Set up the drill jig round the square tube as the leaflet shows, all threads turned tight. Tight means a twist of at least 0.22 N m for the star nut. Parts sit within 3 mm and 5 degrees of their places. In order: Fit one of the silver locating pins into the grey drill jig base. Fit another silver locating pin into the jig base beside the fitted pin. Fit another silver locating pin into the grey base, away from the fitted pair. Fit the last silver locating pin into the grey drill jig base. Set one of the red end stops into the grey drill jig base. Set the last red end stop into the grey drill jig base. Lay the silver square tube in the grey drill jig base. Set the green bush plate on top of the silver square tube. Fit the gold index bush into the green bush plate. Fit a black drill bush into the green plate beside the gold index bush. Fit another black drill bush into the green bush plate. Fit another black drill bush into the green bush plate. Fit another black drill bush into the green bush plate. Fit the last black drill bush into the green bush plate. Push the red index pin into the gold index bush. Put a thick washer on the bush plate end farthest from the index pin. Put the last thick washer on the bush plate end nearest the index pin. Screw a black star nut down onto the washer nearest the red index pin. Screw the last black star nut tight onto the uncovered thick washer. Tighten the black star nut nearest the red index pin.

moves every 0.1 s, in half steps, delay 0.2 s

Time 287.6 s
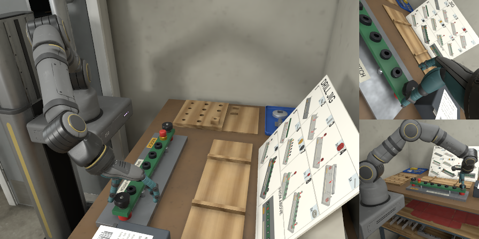C528 R470613372500600500600500504081t512487602i520588605m506590606e417534433

R544502515
R548500500t500510504
R545500482t497512504
R536500467t494512504
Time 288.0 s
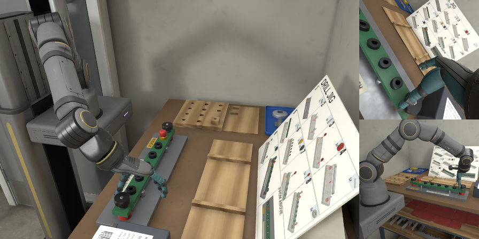C528 R475614376500600500600500504081t517482601i520588605m506590606e419532435

R521502461t492509503
R503502457
R488502467t489502500
R473500476t491499499
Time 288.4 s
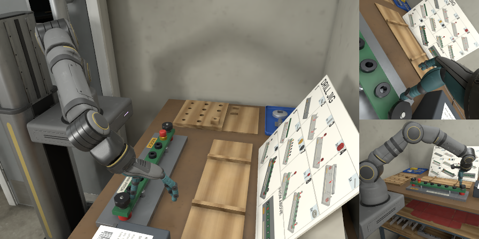C528 R481614372500600500600500504081t518495605i520588605m506590606e422536432

R463500491t494496498
R458500505t498494498
R461500520t501493498
R467500532t503490498
